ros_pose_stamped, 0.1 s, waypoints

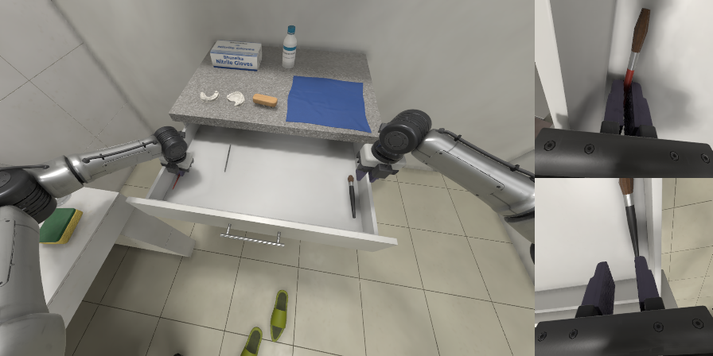R 552 -227 152, 0 0 -100, 2 -100 0, 27. L 537 412 20, -1 24 -97, 3 -97 -24, 6. Camera 226 12 604, 50 9 -86, 18 -98 0
right_pose: {position: {x: 0.5517, y: -0.2265, z: 0.1516}, orientation: {x: 1.000, y: 0.010, z: 0.000, w: 0.001}}
right_gripper: {position: 0.0266}
left_pose: {position: {x: 0.5375, y: 0.4118, z: 0.0198}, orientation: {x: -0.992, y: -0.013, z: 0.001, w: 0.123}}
left_gripper: {position: 0.0062}

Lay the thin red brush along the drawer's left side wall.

right_pose: {position: {x: 0.5520, y: -0.2268, z: 0.1517}, orientation: {x: 1.000, y: 0.010, z: 0.002, w: 0.003}}
left_pose: {position: {x: 0.5375, y: 0.4119, z: 0.0178}, orientation: {x: -0.992, y: -0.012, z: 0.000, w: 0.123}}
left_gripper: {position: 0.0162}
